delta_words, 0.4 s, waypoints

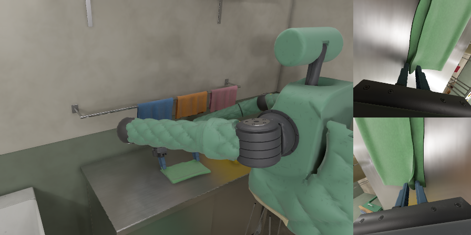R 153 922 1457, 25 89 -38, -48 45 75, 18. L -57 922 1357, 25 89 -38, 48 -46 -75, 18. Base. Camera 948, 1 40 92, 100 -3 0

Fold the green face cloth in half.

R left 2 up 2 away 5 tipaway 1 L left 3 away 4 tipaway 0 B500500500
